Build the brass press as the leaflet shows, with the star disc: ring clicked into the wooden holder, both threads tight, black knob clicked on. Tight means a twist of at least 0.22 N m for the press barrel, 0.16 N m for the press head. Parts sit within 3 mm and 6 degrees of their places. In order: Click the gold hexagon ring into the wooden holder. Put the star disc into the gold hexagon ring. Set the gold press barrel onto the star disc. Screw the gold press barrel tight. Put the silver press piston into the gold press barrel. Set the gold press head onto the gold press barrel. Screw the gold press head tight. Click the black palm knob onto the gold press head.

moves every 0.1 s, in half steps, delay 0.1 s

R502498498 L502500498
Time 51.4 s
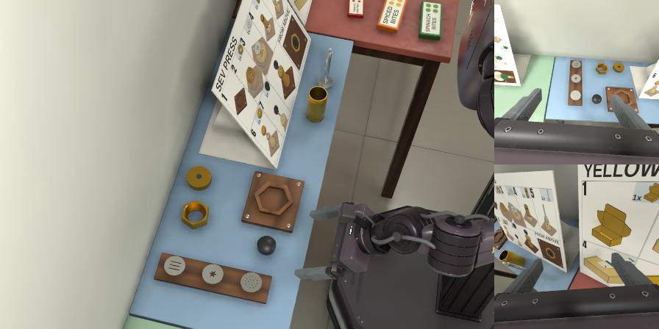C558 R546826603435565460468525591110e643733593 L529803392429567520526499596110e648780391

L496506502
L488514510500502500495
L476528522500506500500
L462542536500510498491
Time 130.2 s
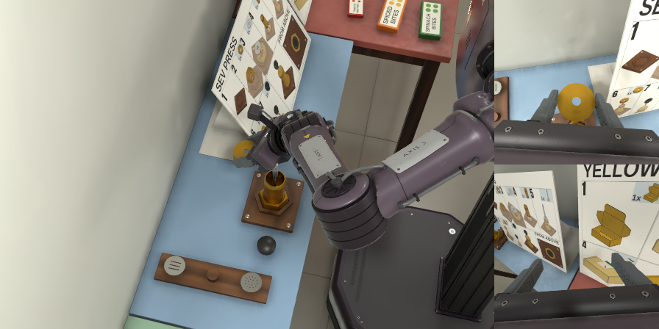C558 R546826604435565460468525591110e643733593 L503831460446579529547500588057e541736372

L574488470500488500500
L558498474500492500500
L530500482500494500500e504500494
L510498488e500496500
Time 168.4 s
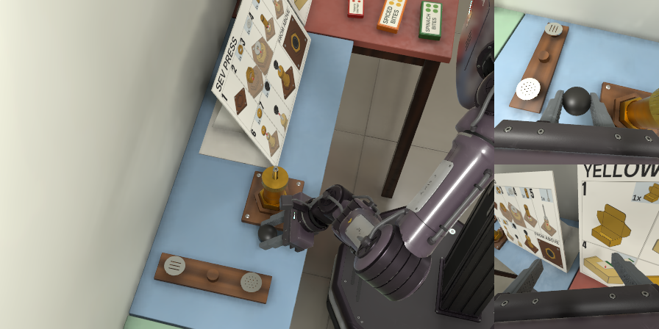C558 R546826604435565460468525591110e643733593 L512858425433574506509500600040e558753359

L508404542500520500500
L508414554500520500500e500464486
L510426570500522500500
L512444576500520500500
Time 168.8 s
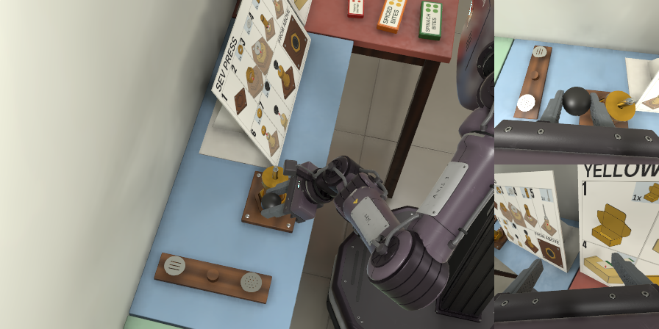C558 R546825603435565460468525591110e643733593 L514837434435574516524500597040e560743353

L514466576502518500500
L512482564502514500500
L510492544500510500500
L506496524
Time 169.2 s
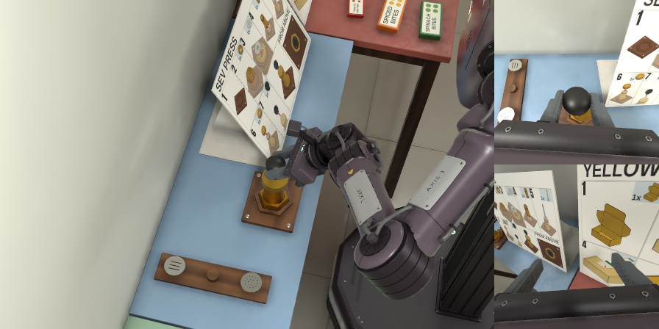C558 R546826604435565460468525591110e643733593 L516828450438574525536500593040e555744357

L504498508
hold
hold
hold
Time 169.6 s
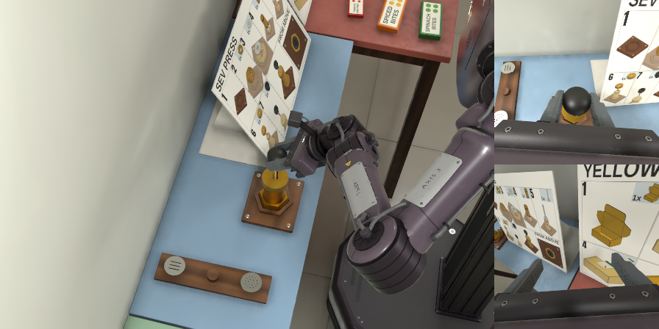C558 R546826604435565460468525591110e643733593 L517828454438574526538500592040e554745359

hold
L500500496
L500502496
hold
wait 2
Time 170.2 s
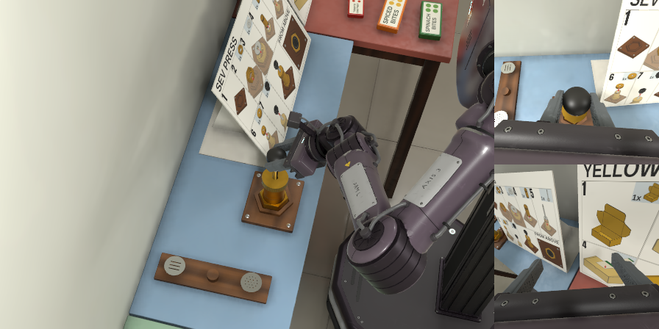C558 R546826604435565460468525591110e643733593 L516828454438574526538500592040e554745359

L502508498
L502518498500500502500
L504522498
L504520498
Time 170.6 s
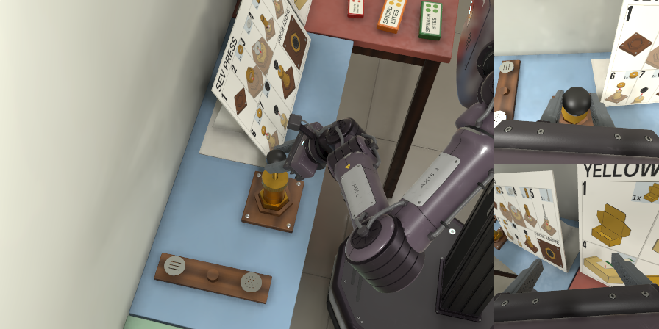C558 R546826604435565460468525591110e643733593 L516831454438574526538500592040e553746360

L502520498502500500500
L502518496
hold
L502504496
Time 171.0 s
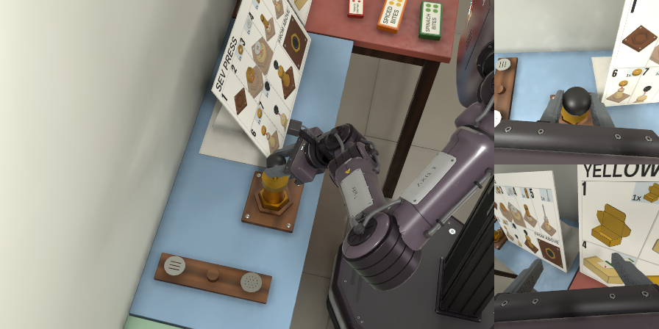C558 R546826604435565460468525591110e643733593 L516835454437573526538499592040e553748362

hold
hold
L502512496
L502520496
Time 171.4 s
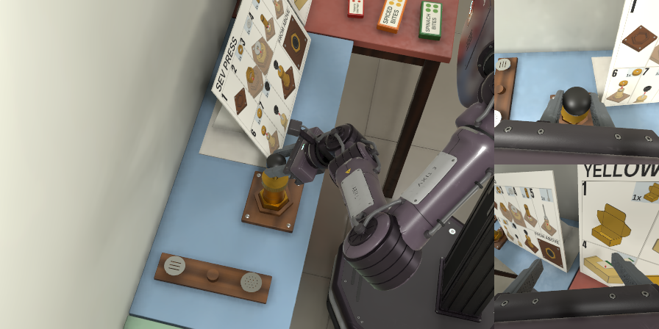C558 R546826604435565460468525591110e643733593 L516835454437573526538499592040e553748362

L504528496
L502532496
L504534496
hold
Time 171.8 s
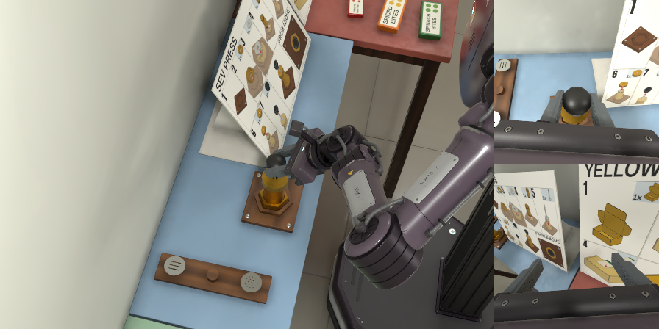C558 R547825603435565460468525591110e643733593 L516835454436572527538500593040e552748363

hold
L504532494
L504522494
L504512494
L504500496
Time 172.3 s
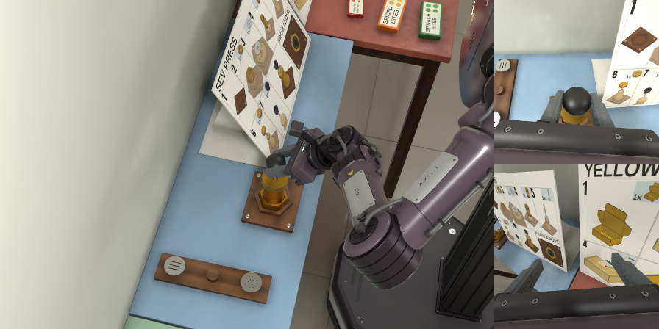C558 R547825603435565460468525591110e643734593 L516835454436572527538499593040e552748363

L504490496
L504488496
hold
L506500496
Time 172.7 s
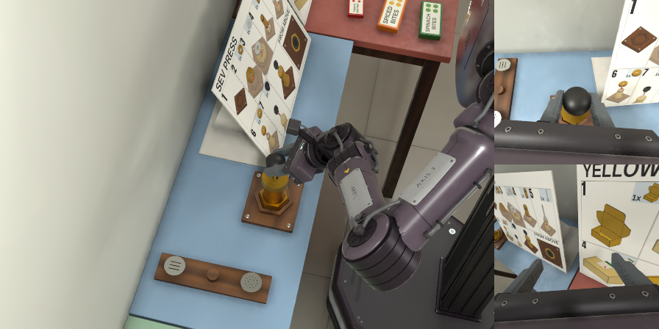C558 R546826604435565460468525591110e643733593 L516834454438574527538499592040e553747361

L504506496e492500510
L504512496
L502512496
hold
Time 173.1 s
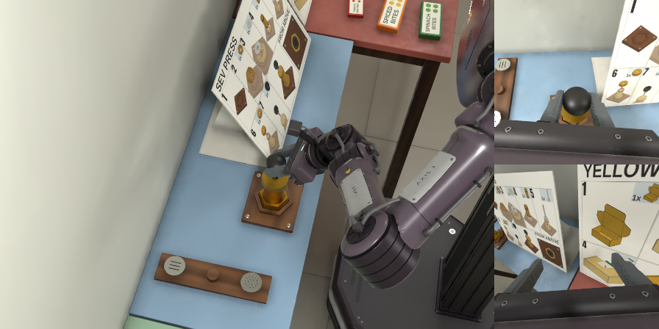C558 R546825604435565460468525591110e643733593 L516835454437573527538499592040e552747362

hold
hold
L502504496
L502502496498500498526
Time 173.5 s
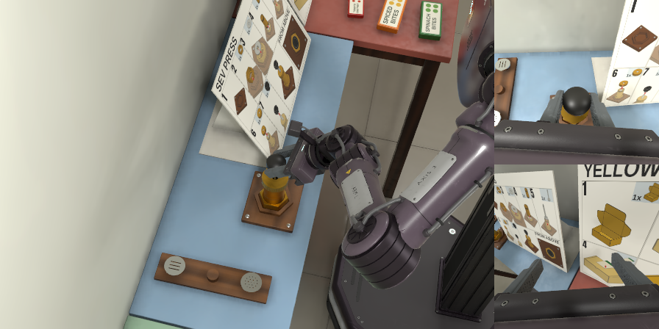C558 R546825604435565460468525591110e643733593 L516835454437573527538499592040e552747362

L504500496
L504500496
hold
hold
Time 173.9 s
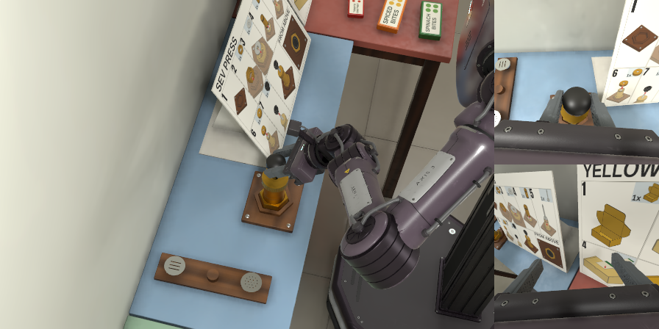C558 R546826604435565460468525591110e643733593 L516835454438574526538500592049e552747362

hold
hold
hold
L508488496
L514474492
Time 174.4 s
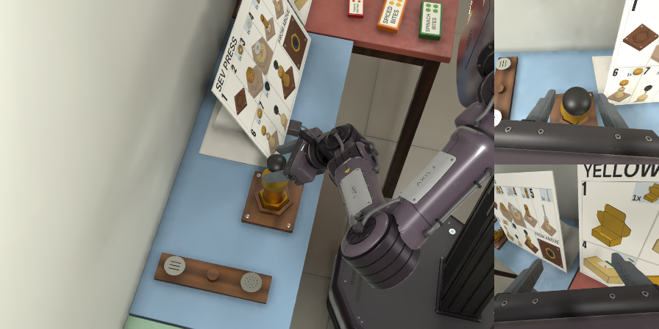C558 R546826604435565460468525591110e643733593 L516835454438574526538500592066e552747362

L522456484
L530444472500500498511
L532438448498500494500
L528442430496500488520
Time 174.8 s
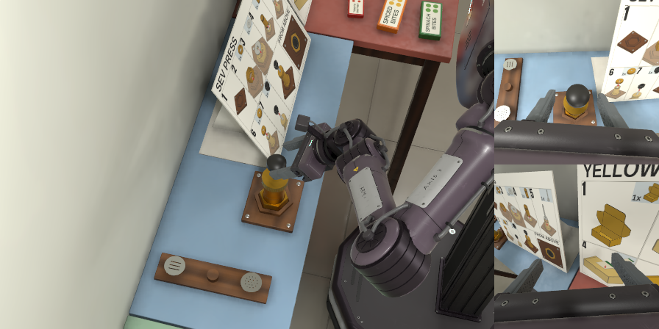C558 R546826604435565460468525591110e643733593 L521826451438574526538500592066e556743356

L522452424494500486500
L516464426494500486524
L510478442496500490500
L506486462496500494500
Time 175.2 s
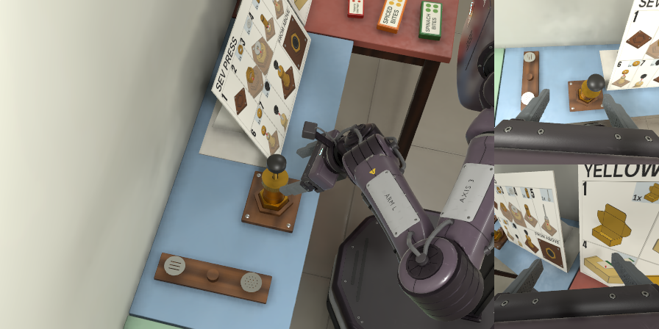C558 R546825603435565460468525591110e643733593 L525815436445580523539500592090e570732344

L504494480498500496500
hold
hold
hold
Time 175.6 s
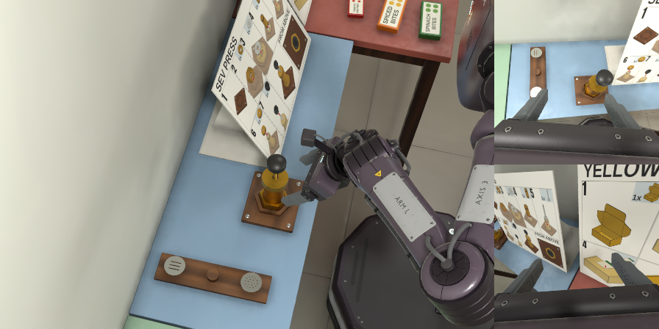C558 R546826604435565460468525591110e643733593 L526813431448582522539500592090e575729342

hold
hold
hold
hold
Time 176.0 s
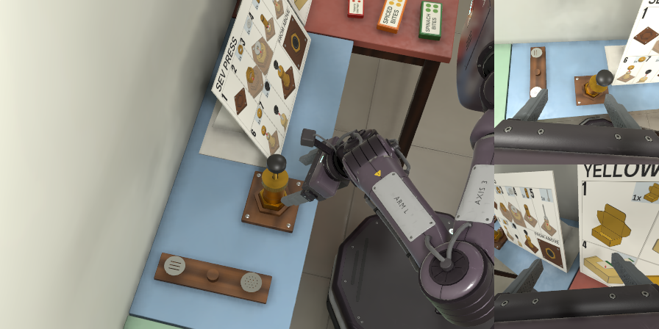C558 R546826604435565460468525591110e643733593 L526813431448582522539500592090e574729342

hold
hold
hold
hold
